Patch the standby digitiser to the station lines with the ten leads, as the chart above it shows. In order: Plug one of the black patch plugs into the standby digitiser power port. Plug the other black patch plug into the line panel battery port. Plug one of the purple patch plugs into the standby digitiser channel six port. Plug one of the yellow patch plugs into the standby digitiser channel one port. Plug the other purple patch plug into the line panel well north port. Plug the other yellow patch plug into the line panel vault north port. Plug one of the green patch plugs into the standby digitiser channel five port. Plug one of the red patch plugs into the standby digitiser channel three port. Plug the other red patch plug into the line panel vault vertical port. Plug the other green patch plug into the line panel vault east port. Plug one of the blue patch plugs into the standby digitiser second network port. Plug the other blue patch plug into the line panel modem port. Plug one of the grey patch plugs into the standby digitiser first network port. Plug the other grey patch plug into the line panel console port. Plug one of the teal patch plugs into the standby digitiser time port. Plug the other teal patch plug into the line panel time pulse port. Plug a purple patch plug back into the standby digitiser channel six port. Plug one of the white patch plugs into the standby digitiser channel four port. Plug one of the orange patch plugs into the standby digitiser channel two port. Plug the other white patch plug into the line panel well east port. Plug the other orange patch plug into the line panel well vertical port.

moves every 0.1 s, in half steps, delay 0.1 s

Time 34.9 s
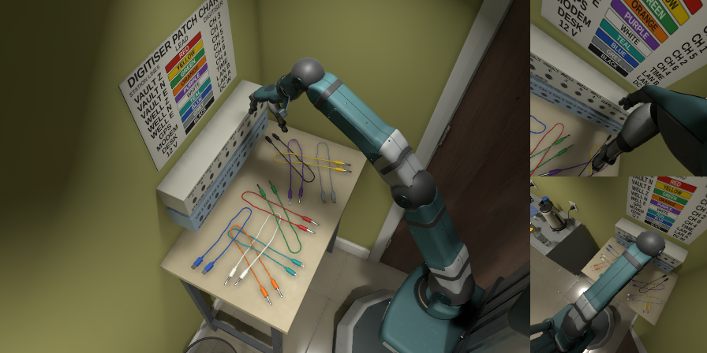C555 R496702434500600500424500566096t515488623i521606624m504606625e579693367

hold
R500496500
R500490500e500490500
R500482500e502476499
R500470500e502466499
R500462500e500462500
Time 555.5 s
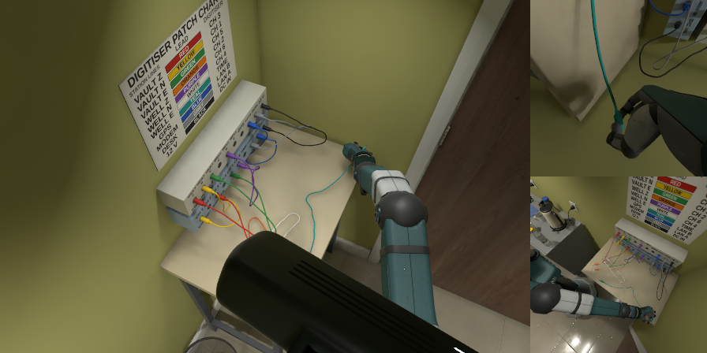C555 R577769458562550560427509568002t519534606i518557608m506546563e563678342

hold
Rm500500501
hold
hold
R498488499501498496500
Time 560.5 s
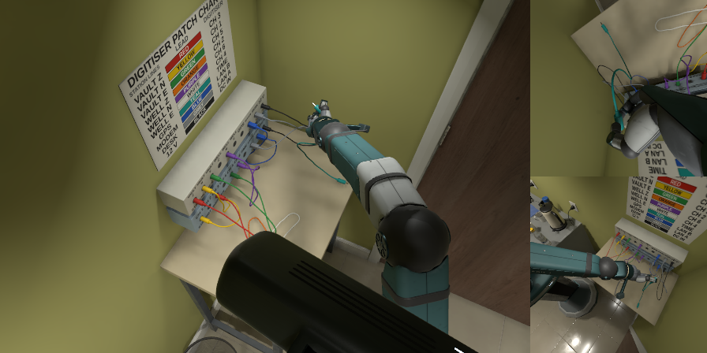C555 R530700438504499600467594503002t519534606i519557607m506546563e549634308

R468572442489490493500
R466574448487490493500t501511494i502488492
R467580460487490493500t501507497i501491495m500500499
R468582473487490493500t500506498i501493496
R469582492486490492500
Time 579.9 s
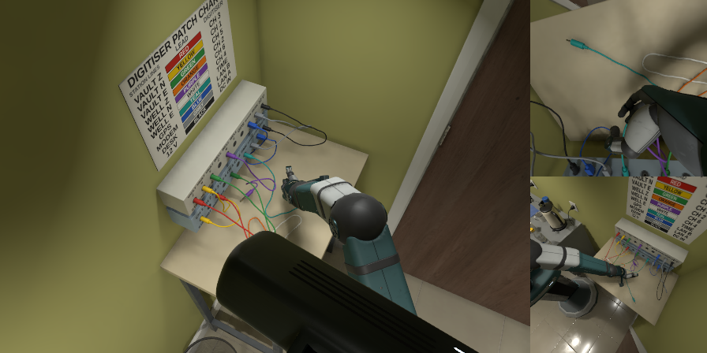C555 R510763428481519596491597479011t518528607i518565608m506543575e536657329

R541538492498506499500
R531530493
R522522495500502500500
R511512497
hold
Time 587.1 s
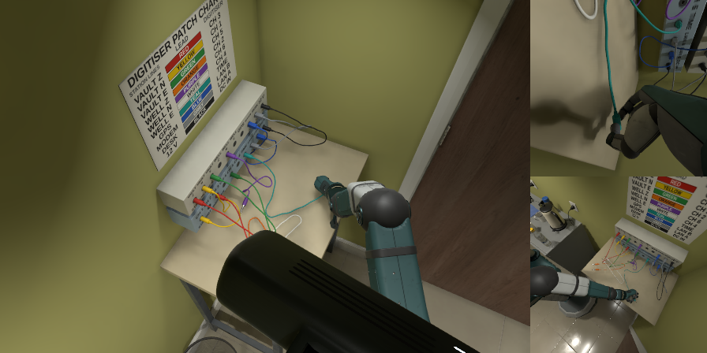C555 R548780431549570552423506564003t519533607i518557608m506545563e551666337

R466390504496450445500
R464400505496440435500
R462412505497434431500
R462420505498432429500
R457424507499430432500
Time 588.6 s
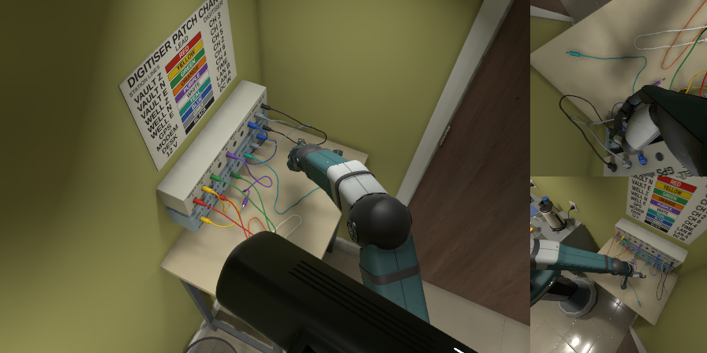C555 R518735436504524597466592479000t518541606i520551607m506544573e542646321

R547540510496550540500t500488501i498515501
R561552512495564552500t499487502i498514501
R565558513495570559500m500500501
R567560511497570561500t499496500
R569564512498570562500
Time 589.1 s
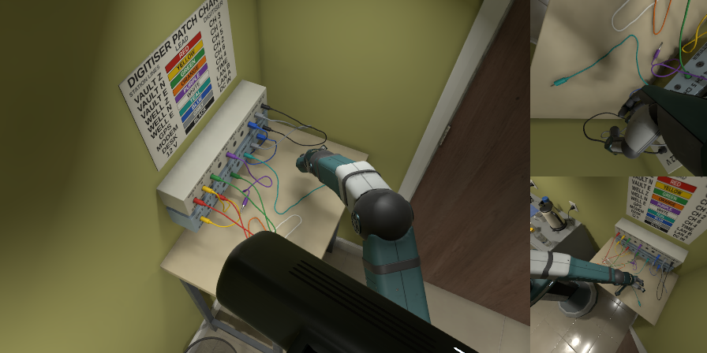C555 R536750439543541580422561511013t517527608i517567608m506543574e546653328

R567568511498570562500
R562574510503566561500
R555576510506560557500
R546576508507550551500
R533570507508540541500
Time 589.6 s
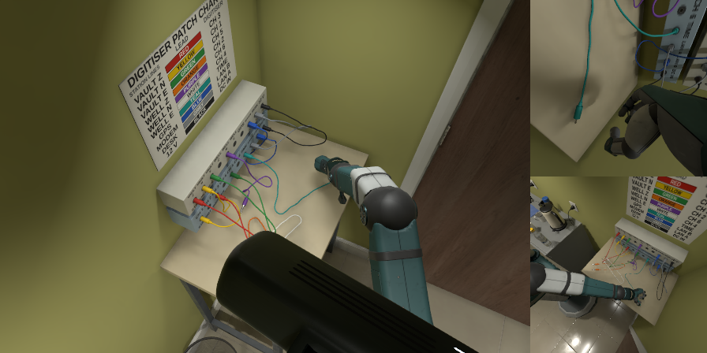C555 R551769441553566554420518557013t517527607i517567608m506543574e552663335

R522556504507526529500
R512536503506514516500
R504516501504506507500
R501504498501502502500
hold
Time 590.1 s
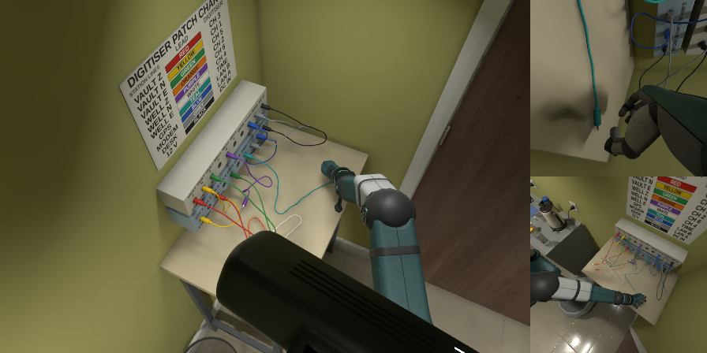C555 R556780442548573547430500572013t517527607i517567608m506543574e555672340

R500498500
hold
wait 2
R501498502
hold
R500500500
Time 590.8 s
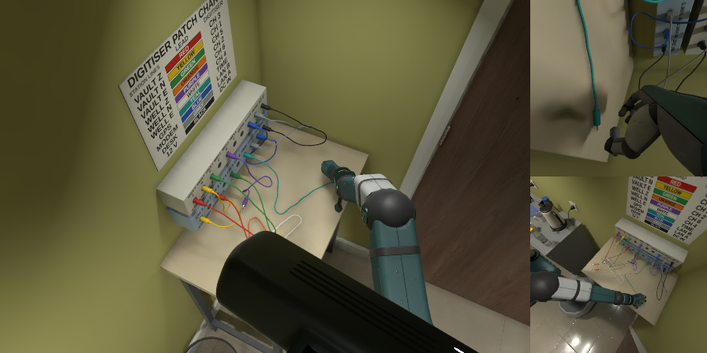C555 R556780442548573548430500572013t517527607i517567608m506543574e555672340

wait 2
R501514498
R499534498
R499540498
R500530500
R500524500
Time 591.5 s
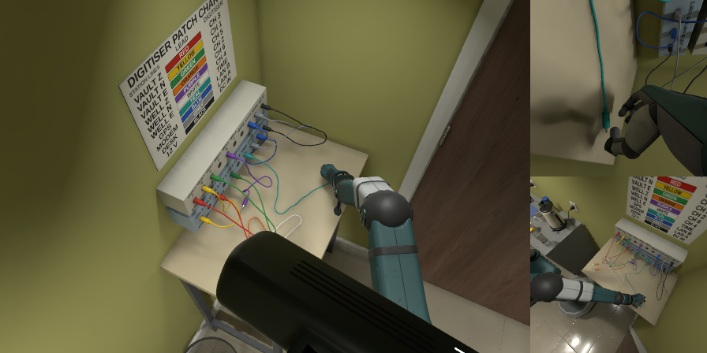C555 R555786442548573548430500571013t517527607i517567608m506543574e555676342

R501522498
R499518498
hold
R500500500
hold
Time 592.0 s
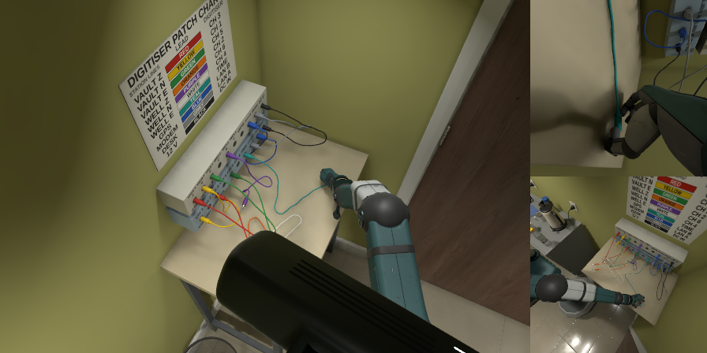C555 R555791441548573548430500571013t517527607i517567608m506543574e555680343

Rt501502500i500498500
Rt501505499i500495500
hold
Rt500504500i500495500
Ri501495500
Ri501495500
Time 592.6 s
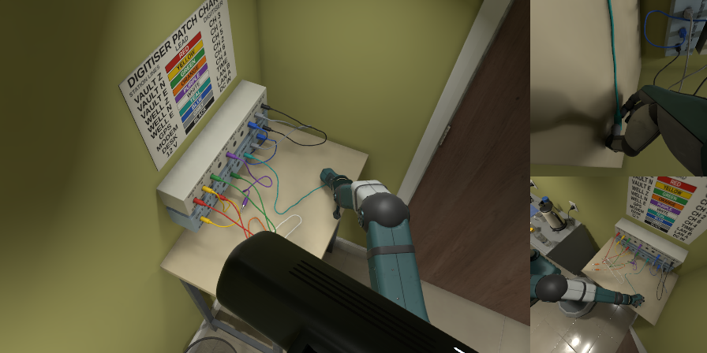C555 R555791441548573548430500571006t518532606i518562608m506543574e555680343

Rt500496500i501495500
Rt500499499i500499499
Rt501503498i500498498m500500498
Ri500498498m500500497
Ri500497499m500500497
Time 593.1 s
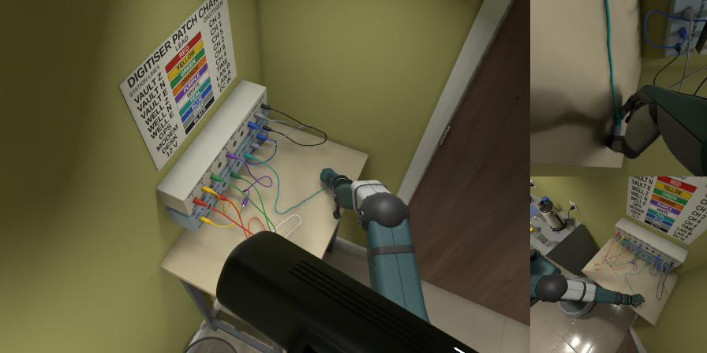C555 R555791441548573548430500571003t518532606i518558607m506544573e555680343

Rt500503499i501496499m500500497
Rt500503499m500500497
Rt500504499m500500497
Rt500504498i501495498m500500497
Rm500500497
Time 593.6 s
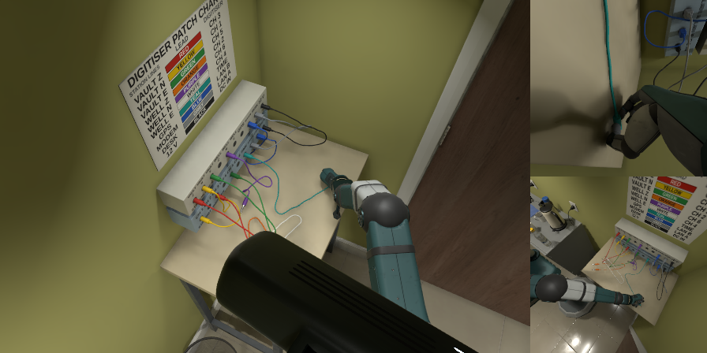C555 R555791441548573548430500571003t518533607i519558607m506544569e555680343

Rm500500497
Rm500500497
R500502500t500504498m500500497
Rm500501498
Rt500505497i500494497m500501498
Rm500501499
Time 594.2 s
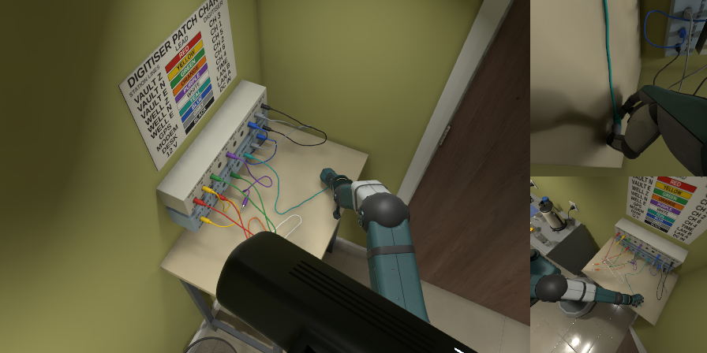C555 R555791441548573548430500571003t518533606i519558608m506544564e555680343

Rt501506497i501493497
Rt501509495i502490495
Rt502515492i503485492m500500501
Rt502516490i503484490
Rt502517490i503483490
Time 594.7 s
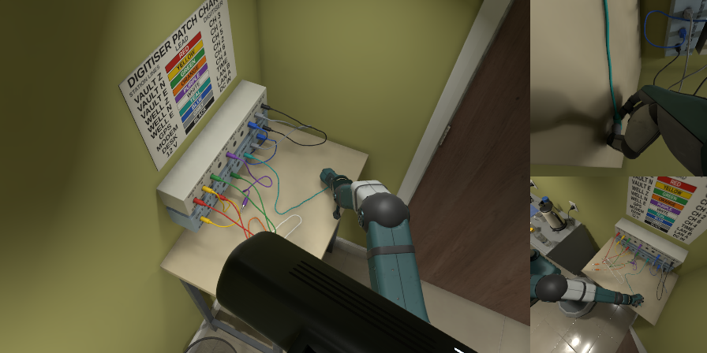C555 R555791441548573548430500571003t517533607i519558608m506545563e555680343

Rm500500499
hold
hold
R497478497499498498500
R490448491498494493500
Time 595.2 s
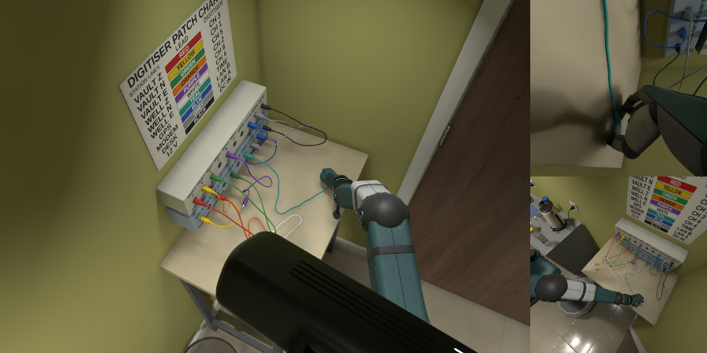C555 R555790441548573548430500571003t517533607i519557608m506545563e555680343

R477414486499480479500
R465394483497466464500
R459392483493450447500
R456400485495438433500
R454410486496432429500
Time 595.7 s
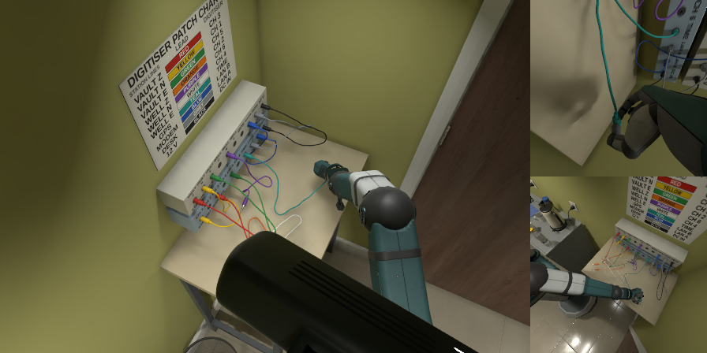C555 R548767438553561559417523551003t517533607i519557608m506545563e551662335

R454418488496430429500
R449424491498428429500
R442428491499426432500
R431432495503424435500
R415438501503424439500
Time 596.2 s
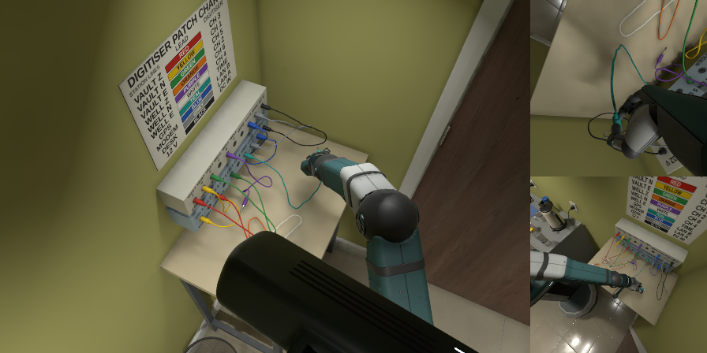C555 R533744436532531590436577496003t517533607i519557608m506545563e546648324

R399450509505432450500
R386466516506442462500
R385482520507456475500
R394492520506468485500
R404498521504476491500
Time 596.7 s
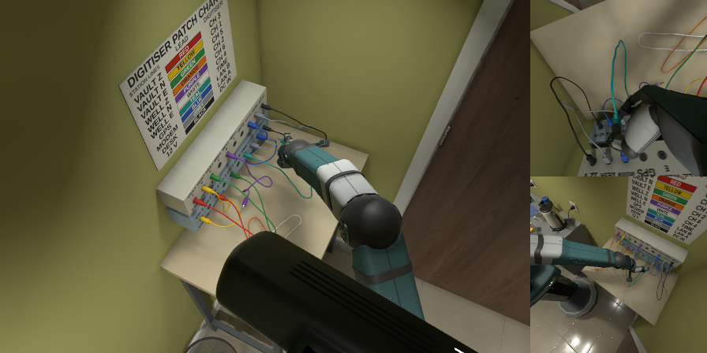C555 R504732439486521597483596476003t517533607i519557608m506545563e537649322

R414502519503482495500
R436504514502490499500
R458504510500494500500
R479502503
hold
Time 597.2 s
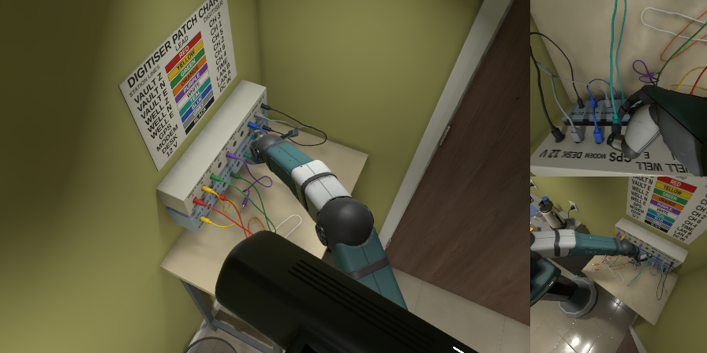C555 R483732444473521594492597476003t517533607i519557608m506545563e529657326

hold
hold
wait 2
R491496504493504502500
R483494508485506502500
R483498508
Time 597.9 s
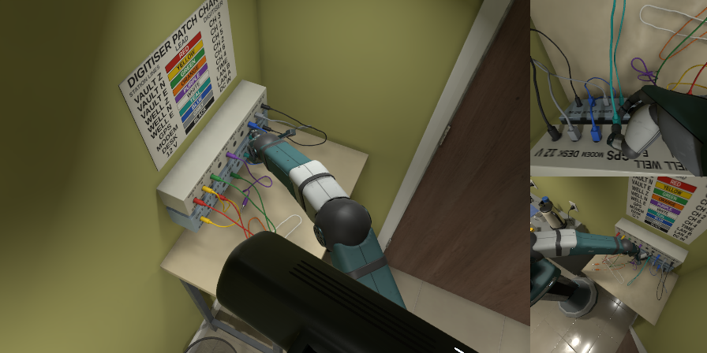C555 R482732444473522594491596475003t517533607i519557608m506545563e529659327

R488500505496500499500
R491500504
R491500504
hold
hold
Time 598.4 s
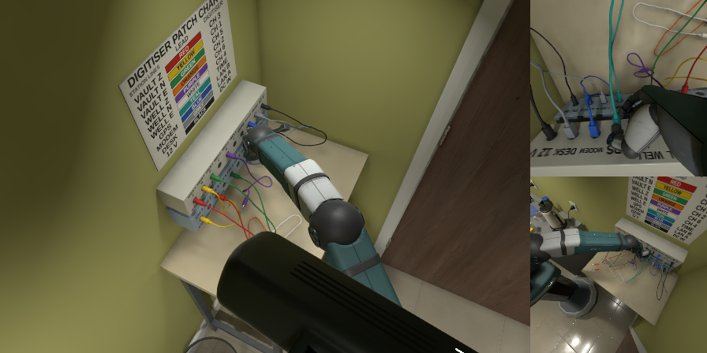C555 R479732445475527593490595470003t518533607i519557608m506545563e527663329

R498500501
R498500501500500500500t503518490
hold
R498500501
R495498503498502501500
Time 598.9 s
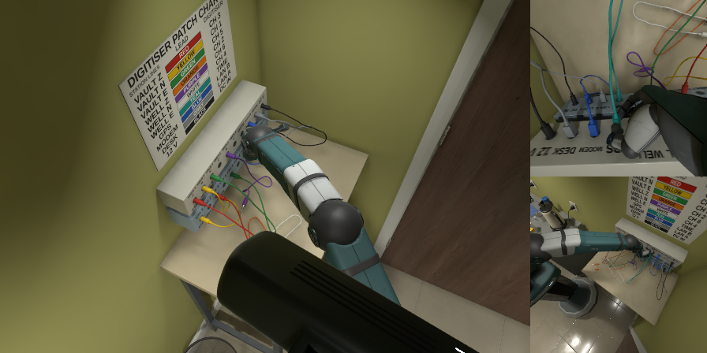C555 R478732446475527593490595470003t518533607i520557608m506545563e526663329

R490498506
R485498509
R485498509500498500500
R483498510
hold
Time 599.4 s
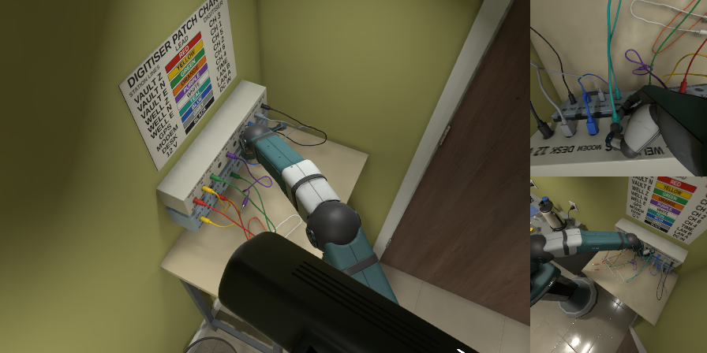C555 R477732446475529592490594468003t520533607i520557608m506545563e525665330

R492500508
hold
hold
R499500502t500509495i501491495
R502500501t500501500i500499500
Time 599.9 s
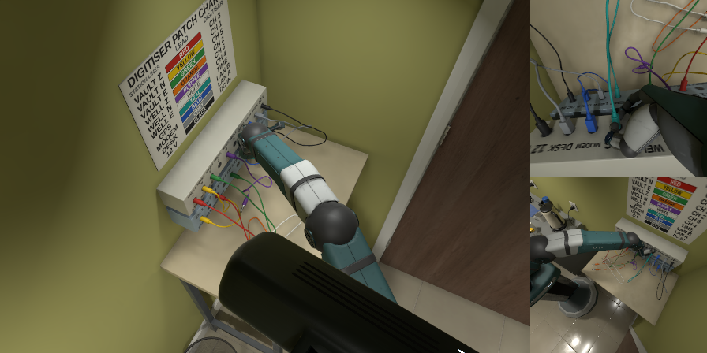C555 R475732447475529592490594468003t521533607i520557608m506545563e525667330

R502500499t500498500i500502500
R502498499t500496500i500505500
R502496492t499494499i499509499m500499503
R509494482t497494500m500499507
R522494471t497498500i498504500m500499509
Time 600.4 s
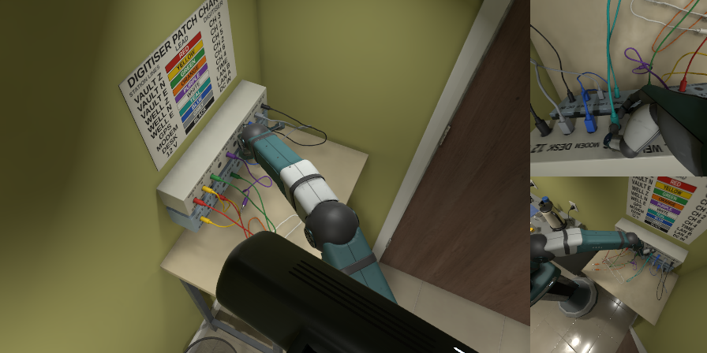C555 R475732446474528592490594468009t521529607i519562608m506545563e525665329

R534498465500502500500t498501500
R540500465m500500505
R540498465500504500500
R539498463
R536498466498502499500m500500501
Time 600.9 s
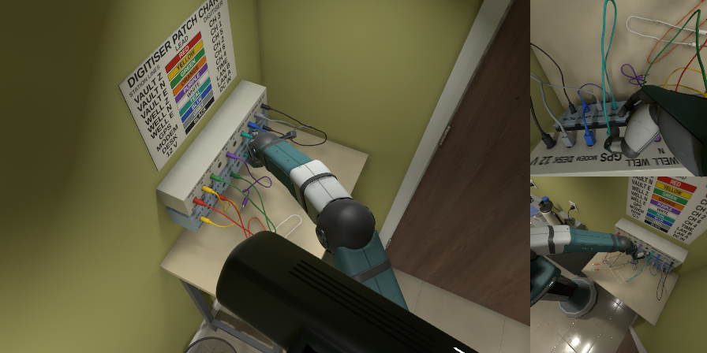C555 R484731437476528593489594469012t518528607i517566608m506543573e530653323

R524500479498502499500
hold
hold
hold
R517490482498508506500t499497500i500503500
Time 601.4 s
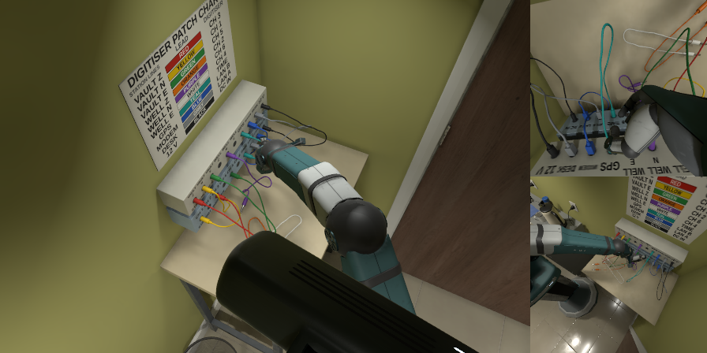C555 R489731432478528593489594469011t518528607i517566608m506543574e532648320

R533480459497518512500
R545470429494532523500
R547470405488544532500
R532476391479554540500
R513484386471562546500
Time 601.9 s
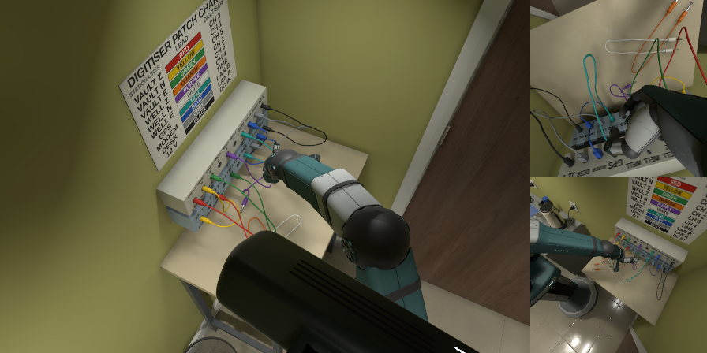C555 R500725414498533594461587469015t517526607i517569608m506543574e539633304

R496492389469566548500
R484498393467566547500
R478502395466566545500
R471504395464566542500
R467506396463566540500
